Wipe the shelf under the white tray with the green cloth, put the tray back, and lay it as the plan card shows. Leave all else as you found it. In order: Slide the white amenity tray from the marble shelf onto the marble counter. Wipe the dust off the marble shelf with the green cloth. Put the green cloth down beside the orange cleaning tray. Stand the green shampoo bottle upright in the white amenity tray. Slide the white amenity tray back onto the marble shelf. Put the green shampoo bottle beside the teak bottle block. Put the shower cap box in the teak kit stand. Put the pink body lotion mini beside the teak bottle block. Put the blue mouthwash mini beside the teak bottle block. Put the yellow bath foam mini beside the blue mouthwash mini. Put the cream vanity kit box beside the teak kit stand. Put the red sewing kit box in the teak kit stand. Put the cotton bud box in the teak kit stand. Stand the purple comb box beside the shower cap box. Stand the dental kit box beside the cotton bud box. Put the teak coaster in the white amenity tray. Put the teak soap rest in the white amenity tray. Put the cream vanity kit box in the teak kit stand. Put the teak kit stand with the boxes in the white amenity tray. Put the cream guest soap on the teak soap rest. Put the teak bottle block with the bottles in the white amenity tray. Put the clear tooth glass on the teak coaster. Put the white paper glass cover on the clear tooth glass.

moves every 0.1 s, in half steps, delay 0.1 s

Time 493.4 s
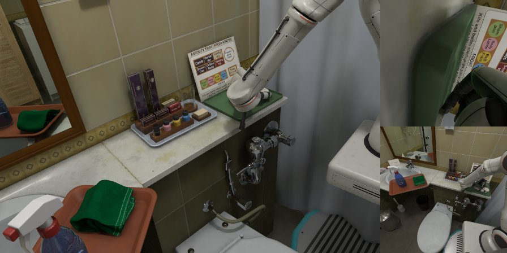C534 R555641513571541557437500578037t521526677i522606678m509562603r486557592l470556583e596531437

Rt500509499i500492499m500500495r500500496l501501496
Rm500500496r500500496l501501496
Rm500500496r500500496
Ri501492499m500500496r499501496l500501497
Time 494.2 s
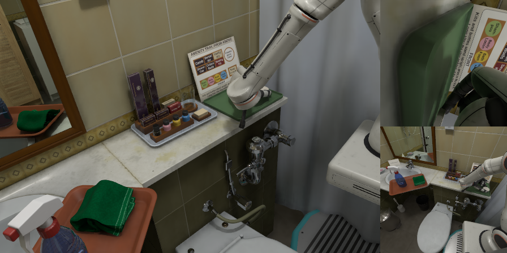C534 R554636513570541558436500577036t521527677i521606678m509562592r486558582l469558574e600528435

R441446483500486500500m500502498r499502498l500501498
R422450479500482500500
R412456477500480500500
R409460477500480500500
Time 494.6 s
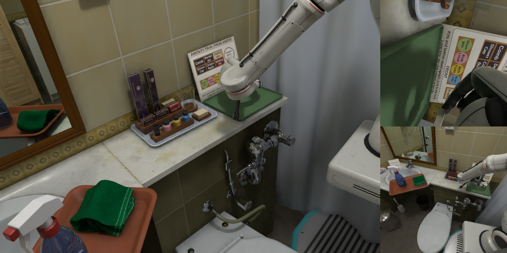C534 R538625509562540567427500568037t521527677i521606678m509564590r486560580l469559572e601527432

R406464477500480500500
R405468478500480500500
R404470476501478501500
R406472477500478503500
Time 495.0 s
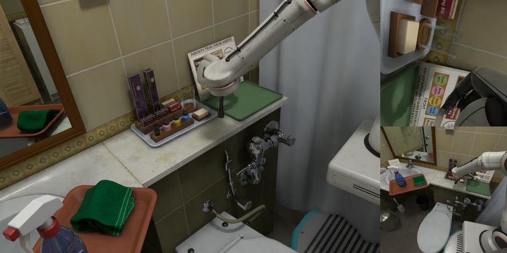C534 R519619505554540574419501558037t521527677i521606678m509564590r486560580l469559572e597530430

R405476475499478501500
R405480478500478500500
R411488478501478501500
R420498480500478503500
